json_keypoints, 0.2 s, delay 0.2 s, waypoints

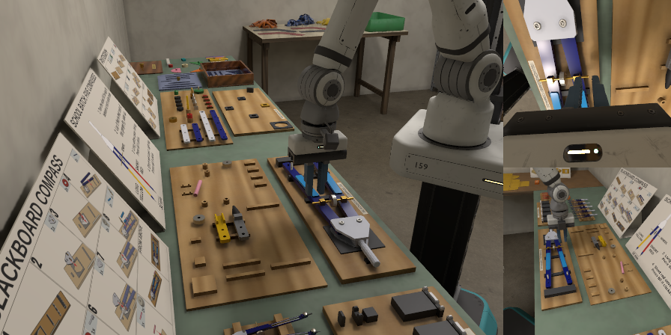R 414 -202 69, 0 0 -100, 72 -70 0, 15. Base. Camera 1147 132 511, -74 -50 -44, -55 83 -1
{"arm": {"points": [413.9, -202.3, 189.3, 401.2, -189.9, 69.3, 426.5, -214.4, 69.3]}, "base": [0.0, 0.0, 0.000]}

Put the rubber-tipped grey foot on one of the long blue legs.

{"arm": {"points": [494.4, -266.2, 189.2, 481.5, -253.8, 69.2, 506.8, -278.4, 69.2]}, "base": [-0.1, 0.0, 0.000]}
